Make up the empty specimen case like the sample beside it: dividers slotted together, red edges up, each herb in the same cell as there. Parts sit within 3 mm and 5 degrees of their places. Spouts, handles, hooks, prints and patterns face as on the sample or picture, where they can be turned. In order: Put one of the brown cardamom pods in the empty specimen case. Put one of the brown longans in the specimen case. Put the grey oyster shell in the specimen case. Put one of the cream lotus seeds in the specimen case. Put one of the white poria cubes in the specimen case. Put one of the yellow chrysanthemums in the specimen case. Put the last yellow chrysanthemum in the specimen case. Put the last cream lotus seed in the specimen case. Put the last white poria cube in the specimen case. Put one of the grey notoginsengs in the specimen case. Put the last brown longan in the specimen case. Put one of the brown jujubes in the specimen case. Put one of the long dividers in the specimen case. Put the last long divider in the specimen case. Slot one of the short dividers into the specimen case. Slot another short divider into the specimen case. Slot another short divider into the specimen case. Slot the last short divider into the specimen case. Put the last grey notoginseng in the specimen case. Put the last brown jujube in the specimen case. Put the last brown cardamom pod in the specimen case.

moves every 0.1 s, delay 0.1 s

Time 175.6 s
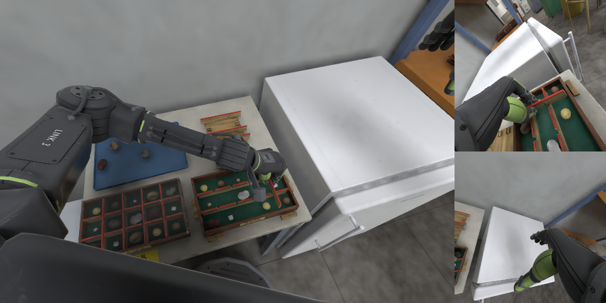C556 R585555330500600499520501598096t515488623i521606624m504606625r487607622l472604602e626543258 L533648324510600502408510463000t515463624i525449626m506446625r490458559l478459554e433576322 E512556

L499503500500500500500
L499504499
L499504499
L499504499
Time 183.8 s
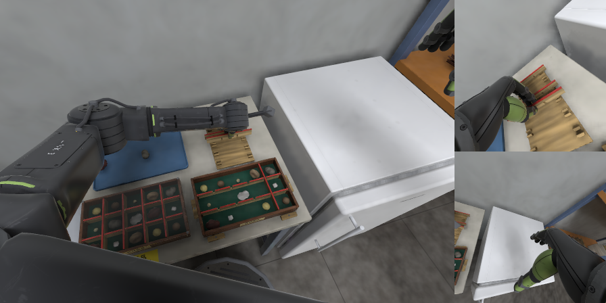C556 R585555330500600499520501598096t515488623i521606624m504606625r487607622l472604602e626544258 L502647369500600500524500403000t516462625i524447626m507446626r490459560l479460554e435583320 E512556

L504488483500517500500
L505493480500518500500
L506496479500518500500
L506497479500518500500e490494500
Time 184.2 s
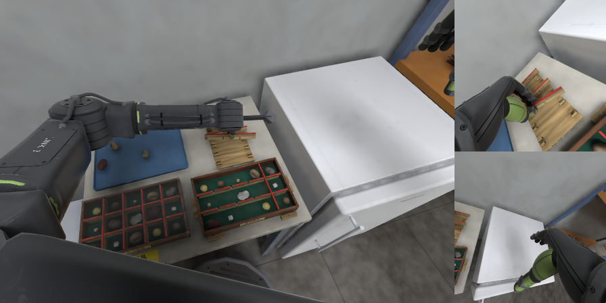C556 R585555330500600499520501598096t515488623i521606624m504606625r487607622l472604602e627544258 L505642363500600500500500400000t516462625i524447626m507446626r490459560l479460554e429580320 E512556

L507498479500518500500
L506498479499518500500
L506499479499518500500
L506499479500518499500
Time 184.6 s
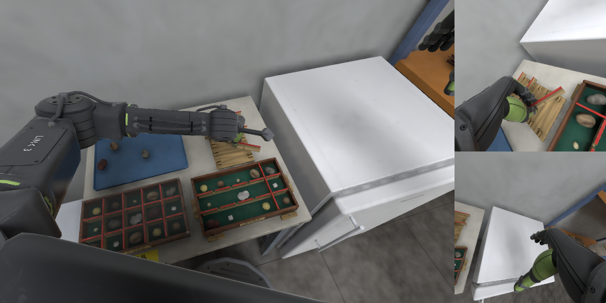C556 R585555330500600499520501598096t515488623i521606624m504606625r487607622l472604602e627544258 L508641354500600500473500404000t516462625i524447626m507446626r490459560l479460554e425578320 E512556

L506499479500518499500
L506499479500517500500
L507499479500517500500m499503498r500499499l500500499
L507499479500518500500e497492502
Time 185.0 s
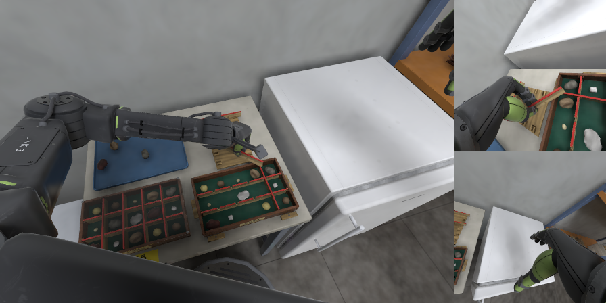C556 R585555330500600499520501598096t515488623i521606624m504606625r487607622l472604602e627544258 L511641345500600501449501414000t516462625i524447626m507446626r490459560l479460554e421577319 E512556

L506499479499518500500
L506498479499518500500
L506499479500518499500
L506499479500518499500
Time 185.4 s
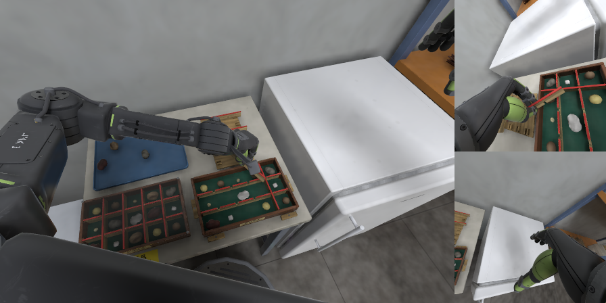C556 R585555330500600499520501598096t515488623i521606624m504606625r487607622l472604602e627544258 L514641336500600500428500431000t515462625i524447626m506447625r490458559l478460553e420575319 E512556

L506500479500517500500
L506500479500517500500
L506502479500518500500
L506504480500517500500
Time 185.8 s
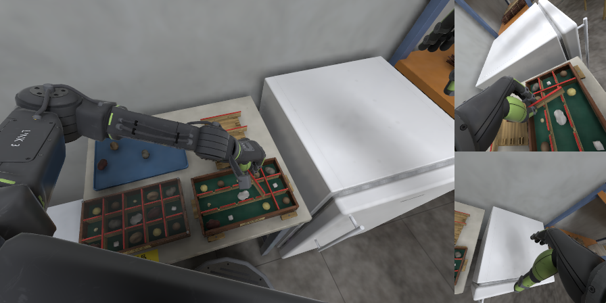C556 R585555330500600499520501598096t515488623i521606624m504606625r487607622l472604602e627544258 L517642327500600501412500452000t515462625i524447626m506447625r490458559l478460553e420573320 E512556

L505509484500514500500e507496504
L503512489499510500500
L501508494499505499500
hold
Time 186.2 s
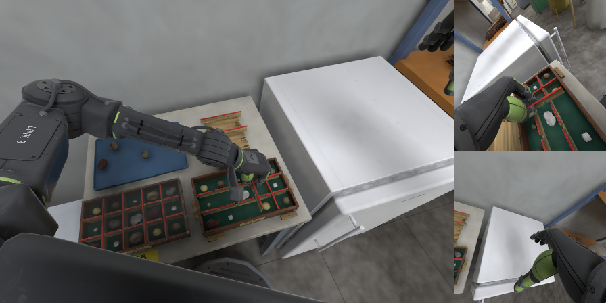C556 R585555330500600499520501598096t515488623i521606624m504606625r487607622l472604602e627544258 L519645320500600500404500472000t515462625i524447626m506447625r490458559l478460553e423572321 E512556

L498499499500500500500
hold
L499500499
L498502499499500498500
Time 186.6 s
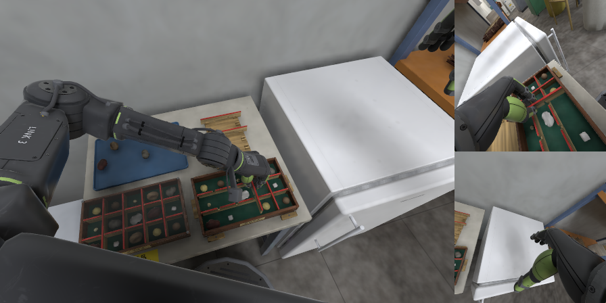C556 R585555330500600499520501598096t515488623i521606624m504606625r487607622l472604602e627544258 L519646320500600500404500474000t515462625i524447626m506447625r490458559l478460553e423572321 E512556

L498504500499500496500
L498505500
L499504500
L499503499
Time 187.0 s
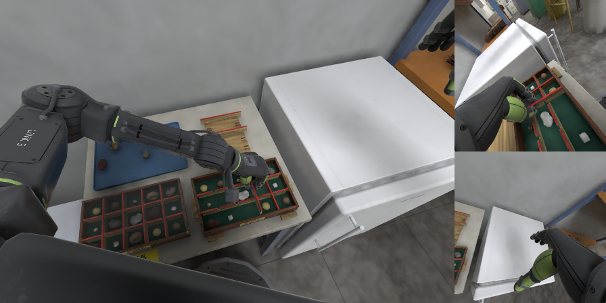C556 R585555330500600499520501598096t515488623i521606624m504606625r487607622l472604602e627544258 L519648320504600499404503474000t515462625i524447626m506447625r490458559l478460553e422574320 E512556

L499504499
L499505499
L499504499
L499502499
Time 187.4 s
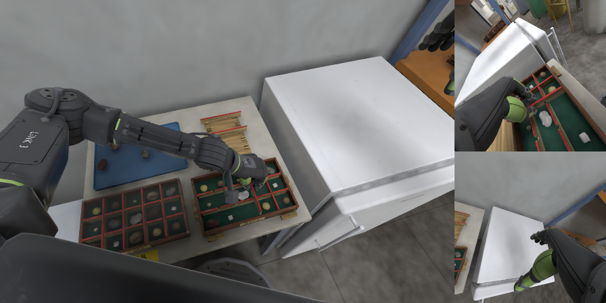C556 R585555330500600499520501598096t515488623i521606624m504606625r487607622l472604602e626544258 L519650320504600499404503474000t515462625i524447626m506447625r490458559l478460553e422575320 E512556

hold
hold
hold
hold
L499500499
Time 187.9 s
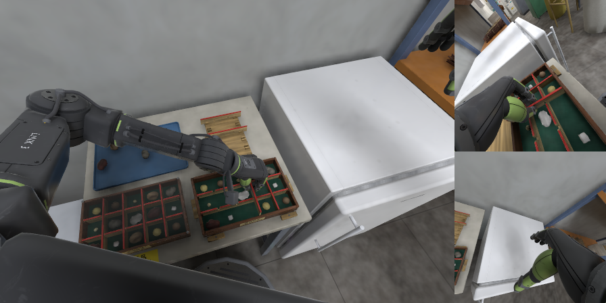C556 R585555330500600499520501598096t515488623i521606624m504606625r487607622l472604602e627544258 L519651320504600499404503474000t515462624i524447626m506447625r490458559l478460553e422576320 E512556

hold
L499500499
hold
hold
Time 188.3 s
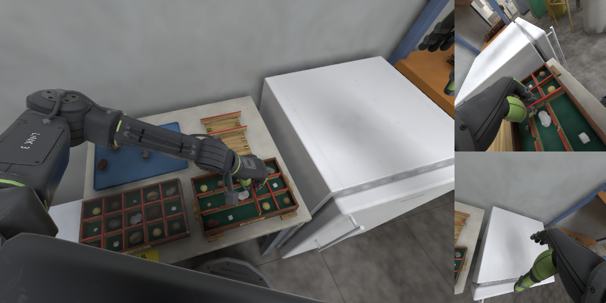C556 R585555330500600499520501598096t515488623i521606624m504606625r487607622l472604602e626544258 L519651320504600499404503474000t515462624i524447626m506446625r490458559l478460553e422576320 E512556

L499501499499499498500t501487495i498507497m500506497
L498502499498498497500t502478491i497512495m500510495
L498504499t504472487i497514493m499512493r500499499l500499499
L499506500r500499498
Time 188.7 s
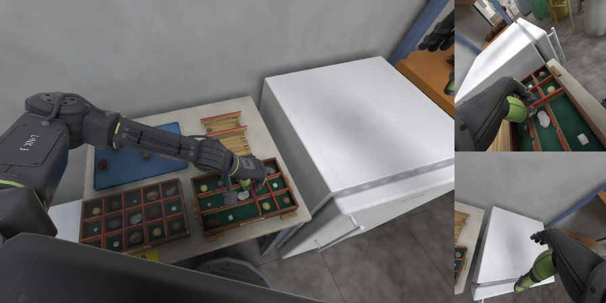C556 R585555330500600499520501598096t515488623i521606624m504606625r487607622l472604602e627544258 L519652320506600497404505472000t515461624i524448625m507447625r490458559l478460553e421577319 E512556

L500508499i496514494l500499498
L499508499m500512494r500499498
L499508498
L499509498
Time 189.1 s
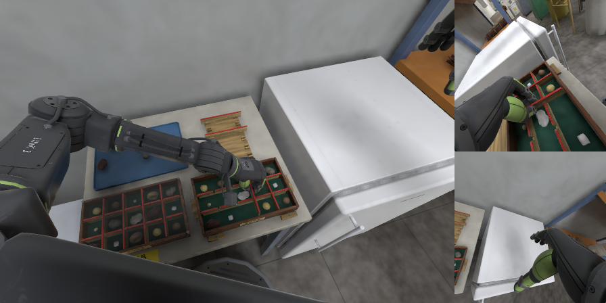C556 R585555330500600499520501598096t515488623i521606624m504606625r487607622l472604602e627544258 L519654320507600497404506472000t515461624i524448625m506447625r490457557l478459551e421578318 E512556

L499509498500500500500
L500505499i495515493
L499503499
hold
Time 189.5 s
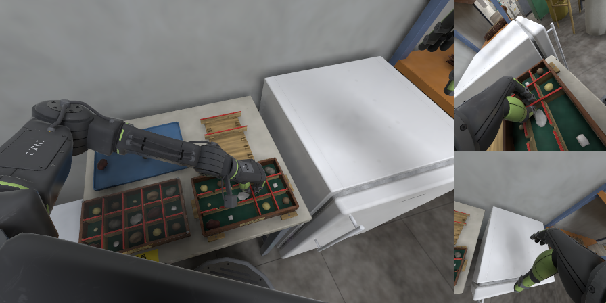C556 R585555330500600499520501598096t515488623i521606624m504606625r487607622l472604602e627544258 L519657320507600497404506472000t515460624i522448626m506447625r490457556l478459551e421580318 E512556

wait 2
L499500500t502486495i500508497m500506497
L499499500t500499500i501500500m500501500
L499498499t500502500i499498500m500498500
L499496499t500504500i499496500m500496500
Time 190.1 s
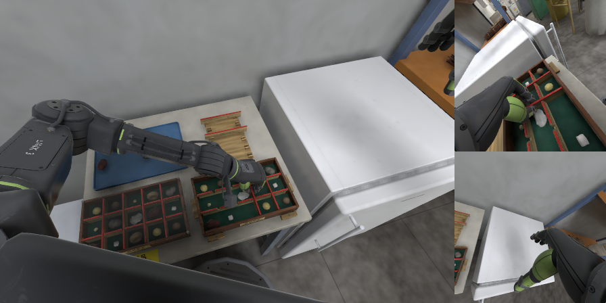C556 R585555330500600499520501598096t515488623i521606624m504606625r487607622l472604602e627544258 L519656320507600497404506472000t515461624i521447626m507446625r490457556l478459551e422580318 E512556

L499494499t500510500i500488500m500489500r500501502l500501501
L499491500t500515500i501485500m500485500r500502505l500501504
L498484502500498500500t500510500i502489500m500489500r500501504l500501503
L497477506500496500500i502495500m500495500r500503504l501501505e496486504
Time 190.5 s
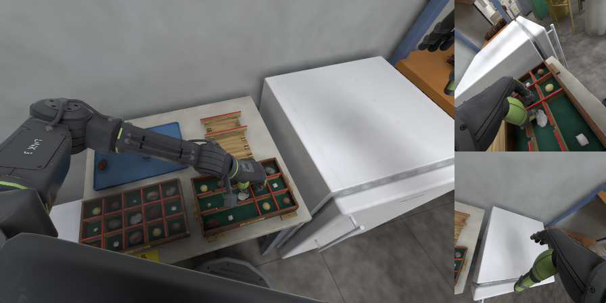C556 R585555330500600499520501598096t515488623i521606624m504606625r487607622l472604602e627544258 L519655320506600497404505472021t515471624i521436626m506436625r490458558l478459553e421579318 E512556

L495480513500490500500r500502504l501501504e494489502
L493486518500484501500i501500500l501501504e493499498
L491491521500482501500r500500502l500500502
L491493523500482501500r500500502
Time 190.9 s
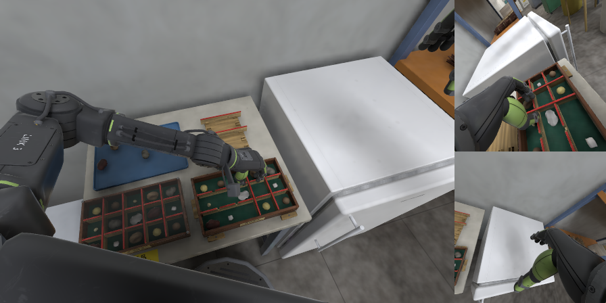C556 R585555330500600499520501598096t515488623i521606624m504606625r487607622l472604602e627544258 L517647325506600498409505458030t515476624i523431626m507431625r490460564l479461558e418576318 E512556

L491494524500481501500l500500501
L491496523500481501500r500499501
L491498523500481501500
L491498524500481501500
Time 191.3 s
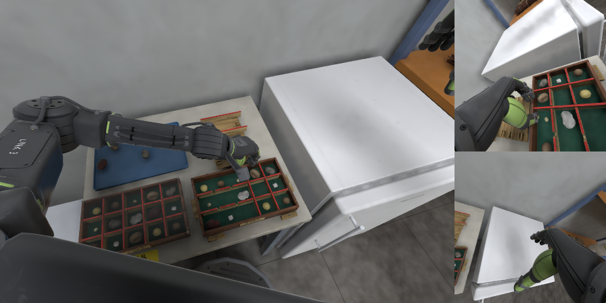C556 R585555330500600499520501598096t515488623i521606624m504606625r487607622l472604602e627544258 L514645336505600499424503435030t515476624i523431626m507431625r490460566l479461560e417578317 E512556

L492498524500481501500
L491498524500481501500e507501502
L491499523500482501500
L491499524500482501500
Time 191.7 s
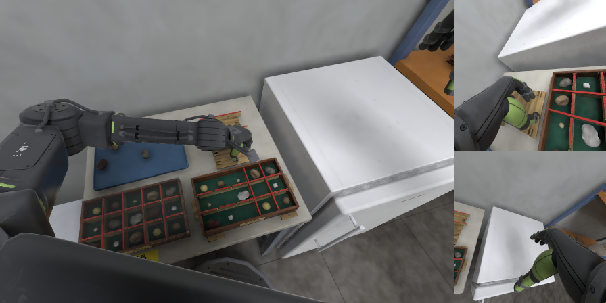C556 R585555330500600499520501598096t515488623i521606624m504606625r487607622l472604602e627544258 L510644346504600499446502416030t515476624i523431626m507431625r490460566l479461560e419580317 E512556

L491499524500481501500
L491499524500481501500
L492500523500482501500
L491501524500481501500
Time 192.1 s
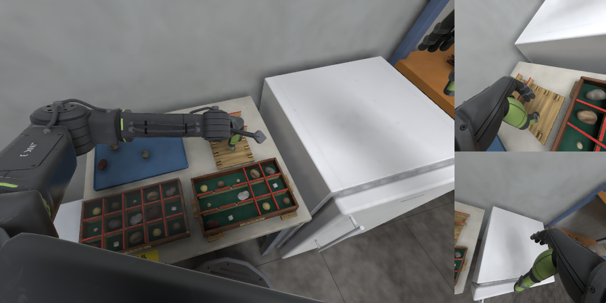C556 R585555330500600499520501598096t515488623i521606624m504606625r487607622l472604602e627544258 L507644357503600500471501404030t515476624i523431626m507431625r490460566l479461560e423582318 E512556

L491501524501481501500e515501504
L491502524501481501500e515500504
L491502523500482501500
L491504523500482501500
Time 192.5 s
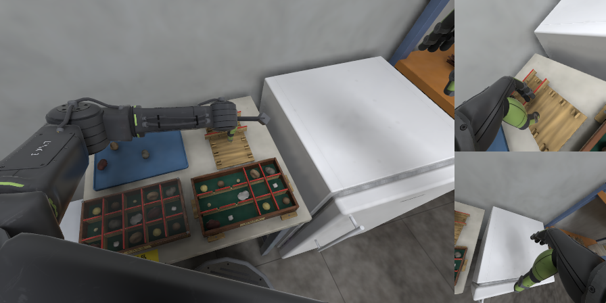C556 R585555330500600499520501598096t515488623i521606624m504606625r487607622l472604602e627544258 L503646368502600500500500400030t515476624i523431626m507431625r490460566l479461560e429582319 E512556

L492505522500484501500
L493506518500487501500
L495503510500493500500
hold
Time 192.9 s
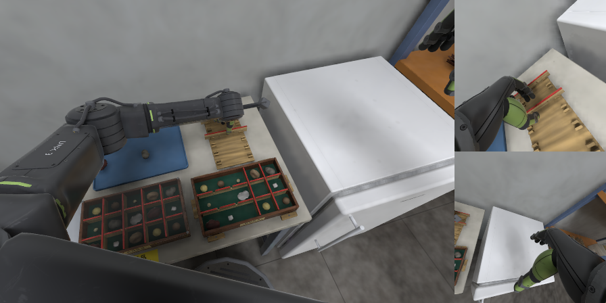C556 R585555330500600499520501598096t515488623i521606624m504606625r487607622l472604602e626544258 L500648378500600500523500403030t515476624i523431626m507431625r490460566l479461560e436584320 E512556

hold
hold
L499505500t500496500i500506499m500505500
L499511501501499500500
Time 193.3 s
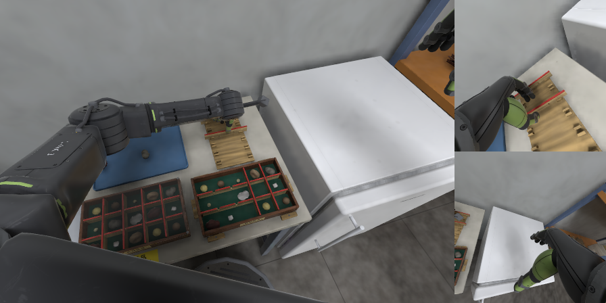C556 R585555330500600499520501598096t515488623i521606624m504606625r487607622l472604602e627544258 L499648378500600500525500403030t515476624i523431626m507431625r490460566l479461560e437584320 E512556

L499515500t500496500i500506500m500505500
L499515500t500496500i500504500m500505500
L500511499i500504500m500505500
L500506499t500496500i500505500m500505500
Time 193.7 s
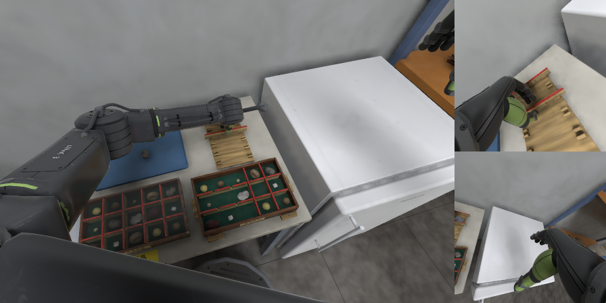C556 R585555330500600499520501598096t515488623i521606624m504606625r487607622l472604602e626544258 L499655379500600500526500403019t515471624i523438625m506437625r490460566l479461560e439587318 E512556

L499502499t500496500i500504500m500505500
Lt500496500i500505500m500505500
Lt500496500i500505500m500505500
Lt500496500i500505500m500505500
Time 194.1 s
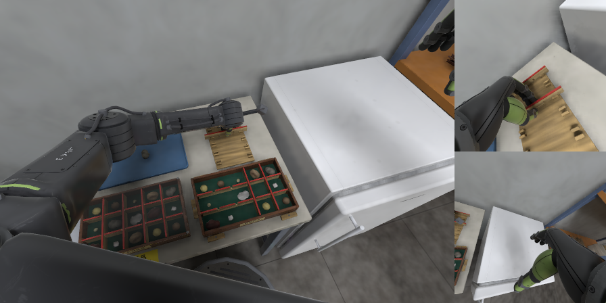C556 R585555330500600499520501598096t515488623i521606624m504606625r487607622l472604602e626544258 L500657379500600500526500403008t515466624i523443625m507443625r490460566l479461560e439588318 E512556

Lt500496500i500505500m500505500
Lt500498500i500502500m500501500
Lt500496499i499502499m499502499l500500499
Lt500494498i499502498m499502498r500500497l501500497
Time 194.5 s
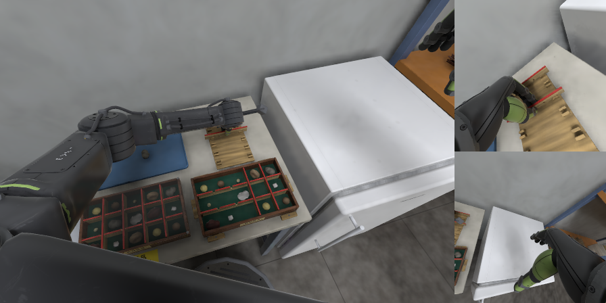C556 R585555330500600499520501598096t515488623i521606624m504606625r487607622l472604602e626544258 L500656379500600500526500403002t515464625i524448626m507447626r490460566l479461560e439588318 E512556

Lt500493498i499504499m500504498
Lr500500497l501500497
Lr500500497l500500498
Li499504498l500500498
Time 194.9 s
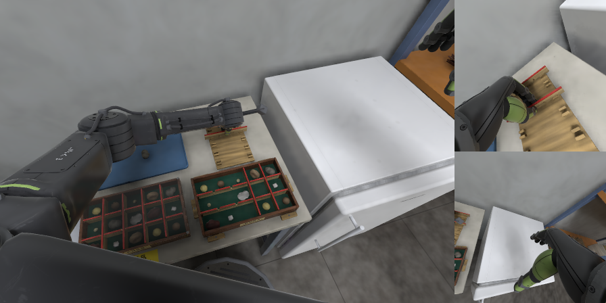C556 R585555330500600499520501598096t515488623i521606624m504606625r487607622l472604602e626544258 L499657379500600500526500403000t515463624i524448626m507447626r490460563l479461557e439588318 E512556

hold
Lr499499498l500499499
hold
L499495499
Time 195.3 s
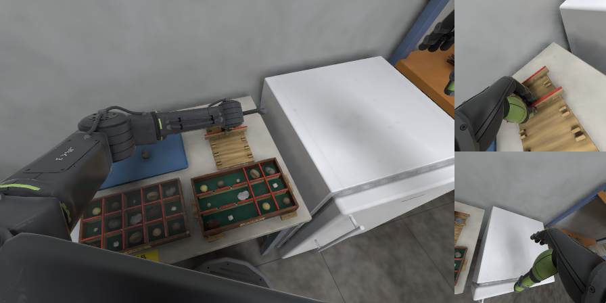C556 R585555330500600499520501598096t515488623i521606624m504606625r487607622l472604602e626544258 L500657379500600500526500403000t515463624i523448625m507448625r490459560l479460555e439588318 E512556

L499489499
L499480499500501500500e496489505
L499471499500502500500e493484507
L500471493500506500500
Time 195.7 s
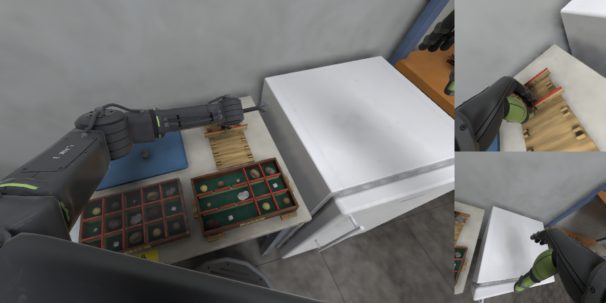C556 R585555330500600499520501598096t515488623i521606624m504606625r487607622l472604602e626544258 L499652379500600500525500403000t515463624i523448625m507448625r490459559l479460554e438586319 E512556

L500477485500512500500
L501485479500517500500
L501491476500518500500
L502495474499518500500
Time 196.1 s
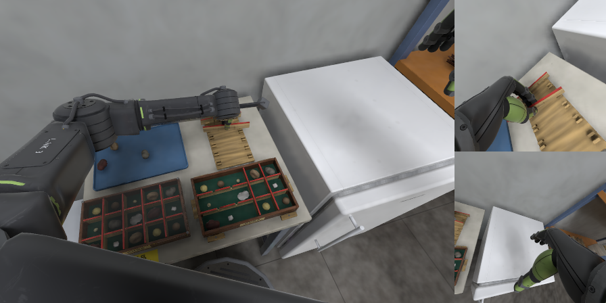C556 R585555330500600499520501598096t515488623i521606624m504606625r487607622l472604602e626544258 L500643373500600501509501400000t515463624i523448625m507448625r490459559l479460554e430581320 E512556

L502497474499518500500
L502498474500518500500
L502499474500517500500e484495497
L502499474500517500500
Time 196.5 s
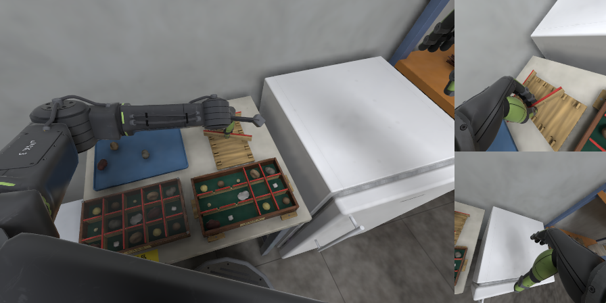C556 R585555330500600499520501598096t515488623i521606624m504606625r487607622l472604602e627544258 L501641363500600501482501402000t515463624i523448625m507448625r490459559l479460554e422580318 E512556

L502499474499518500500
L501500473499518500500
L501500473500518499500t502493498r500499499l500500499
L502499474500518499500
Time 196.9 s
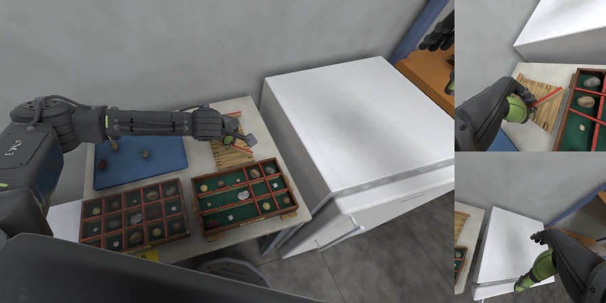C556 R585555330500600499520501598096t515488623i521606624m504606625r487607622l472604602e627543258 L502641352500600501457500410000t515463624i523448625m507448625r490459559l479460554e416578316 E512556

L502499474500518500500
L502499474500518500500e492492499
L502499474499517500500
L501499474499517500500
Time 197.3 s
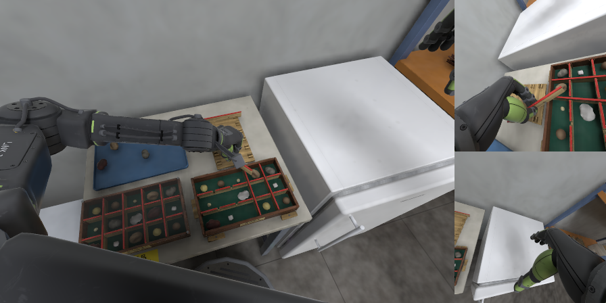C556 R585555330500600499520501598096t515488623i521606624m504606625r487607622l472604602e627544258 L503641340500600501434501425000t516463624i523448625m507448625r490458559l478460553e411576315 E512556

L502499474500518500500
L502499474500518500500
L502500474499517500500
L502501474500517500500
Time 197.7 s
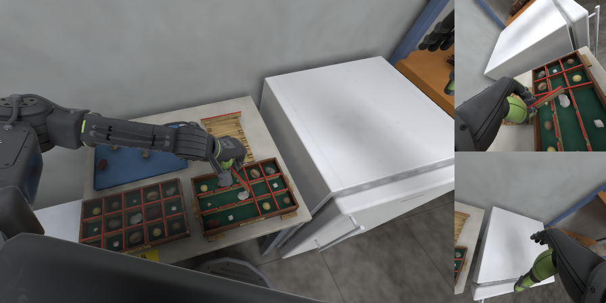C556 R585555330500600499520501598096t515488623i521606624m504606625r487607622l472604602e627544258 L504641329500600501417501445000t516463624i523448625m507448625r490458559l478460553e409574314 E512556

L502503475500518500500
L502507478500516499500
L501512483500512499500
L500511489499507500500
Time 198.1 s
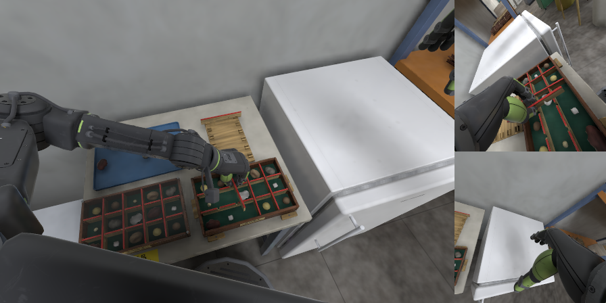C556 R585555330500600499520501598096t515488623i521606624m504606625r487607622l472604602e627544258 L506643319501600501405501468000t516463624i523448625m507448625r490458559l478460553e408573314 E512556

hold
L499500499
L499499499
hold
L500501499
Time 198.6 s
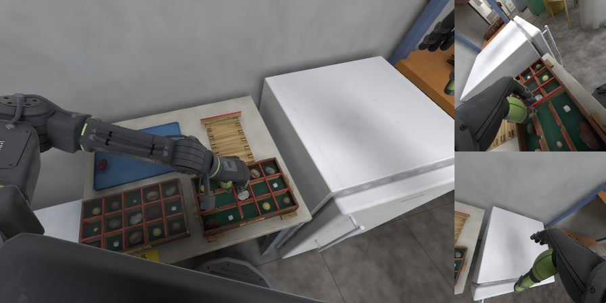C556 R585555330500600499520501598096t515488623i521606624m504606625r487607622l472604602e627544258 L506646316500600500404501474000t516463624i523448625m507448625r490458559l478460553e409574314 E512556

L500505500500501501500e505499503
L500506500e506498504
L500504500e504500502
L500504499
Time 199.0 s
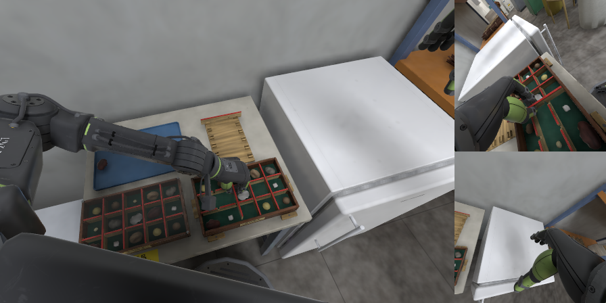C556 R585555330500600499520501598096t515488623i521606624m504606625r487607622l472604602e627544258 L506648317500600500403500475000t516463624i523448625m507448625r490458559l478460553e410574315 E512556

L500504499t500493498i500503499
L499504499
L499504499
L499503499
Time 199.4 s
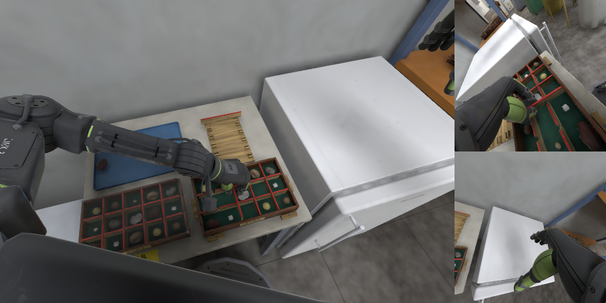C556 R585555330500600499520501598096t515488623i521606624m504606625r487607622l472604602e627544258 L506650316500600500403500475000t515463624i524448626m507448625r490458559l478460553e410575315 E512556

hold
hold
L499500500
L499501500500499501500t501487496i498506498m499507497r500500501
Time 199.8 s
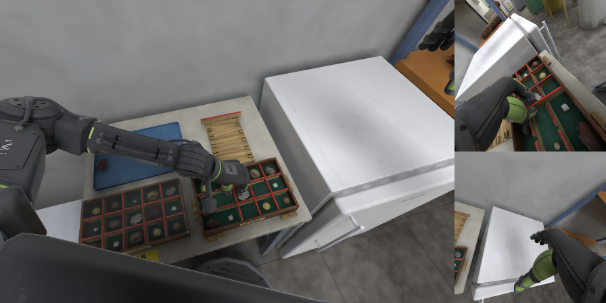C556 R585555330500600499520501598096t515488623i521606624m504606625r487607622l472604602e627544258 L506651316500600500403500475000t515463624i524448626m507448626r490458559l478460553e411576315 E512556

L500502500499499502500t502478491i497511496m498511494
L500504500t503472487i496514494m498514492r500500499l501499499
L499505500r500499498
L499507499i496514494r500499497l500499498
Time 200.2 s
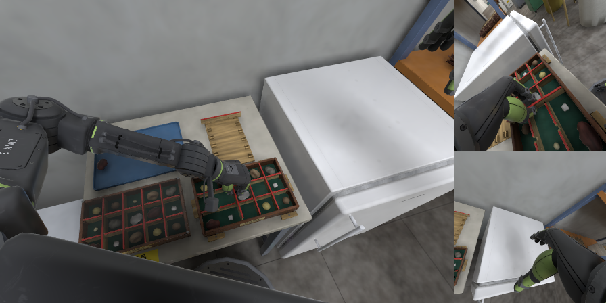C556 R585555330500600499520501598096t515488623i521606624m504606625r487607622l472604602e627544258 L506652317498600499404498474000t515462624i524448626m506449625r490458559l478460553e412576315 E512556

L499508499
L499508499
L499508499
L499507499
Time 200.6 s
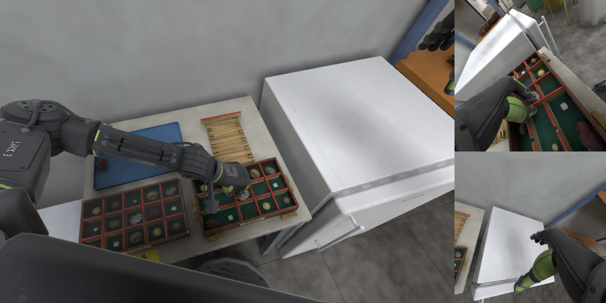C556 R585555330500600499520501598096t515488623i521606624m504606625r487607622l472604602e627544258 L506655317498600499404498474000t516462624i526449626m507449625r490457556l478459551e412578315 E512556

L499505498
L499503498
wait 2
L499501499t501485495i497507497m498507497
L499499499t500499500i500501500m500501500
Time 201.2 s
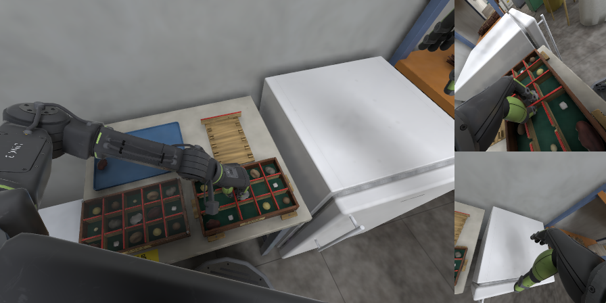C556 R585555330500600499520501598096t515488623i521606624m504606625r487607622l472604602e627544258 L506657317498600499404498474000t516462624i526449626m507449625r490457556l478459551e412579315 E512556

L499498498t500502500i500498500m500498500
L499497498t500504500i501494501m501496500
L499494499t500510499i500488499m501487500r500501502l500501501
L500490500t499515499i500484499m500483499r500502504l501503503
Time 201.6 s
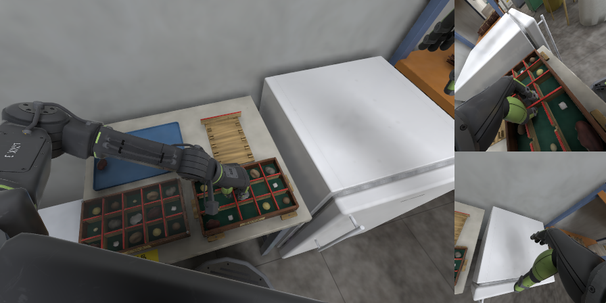C556 R585555330500600499520501598096t515488623i521606624m504606625r487607622l472604602e626544258 L506656316498600499404498474006t516466624i527445626m508445626r490457556l478459551e412578314 E512556

L499483504500498500500t499509500i498487499m499488499r500501503l501502505
L498477509500495500500i498494500m499495500r500501506
L497479518501490500500i498499500
L496485527501484499500t500499500m499500500r500501505l500500502
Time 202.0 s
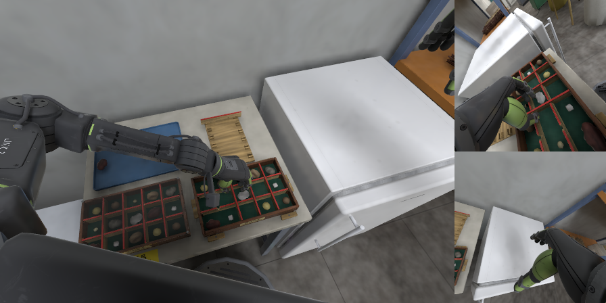C556 R585555330500600499520501598096t515488623i521606624m504606625r487607622l472604602e627544258 L506649320498600499405498468031t515477624i525431625m507431625r490459562l479461556e411575315 E512556

L494491532500481499500r500500502
L494494532500481500500r500500502l500500502e501499501
L494496533501481500500e504499502
L495496533501481500500l501500502
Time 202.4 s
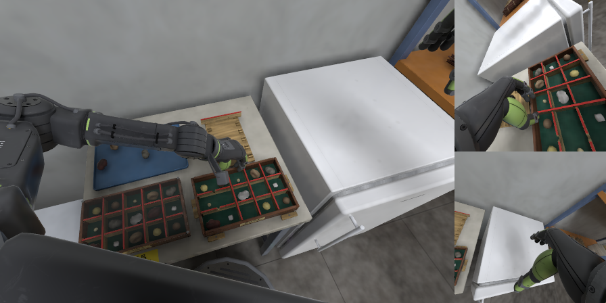C556 R585555330500600499520501598096t515488623i521606624m504606625r487607622l472604602e627544258 L504645333499600499417498444030t515476624i524431625m506431625r490460566l478461558e410574315 E512556

L495498533500481500500
L495499532501481500500
L494499532501481500500
L494498533501481500500
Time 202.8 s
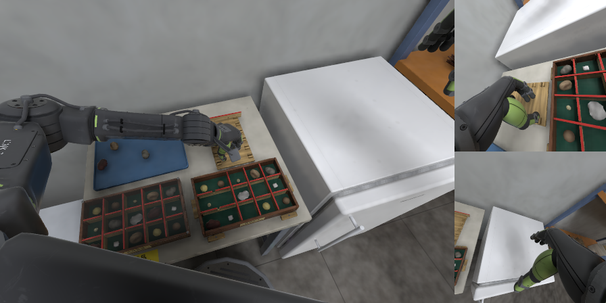C556 R585555330500600499520501598096t515488623i521606624m504606625r487607622l472604602e627544258 L502645348499600499437499422030t515476624i524431625m506431625r490460566l479461560e412576315 E512556

L494498533501481500500
L494499533501481500500
L495499532501482500500e516500507
L495498532501482500500
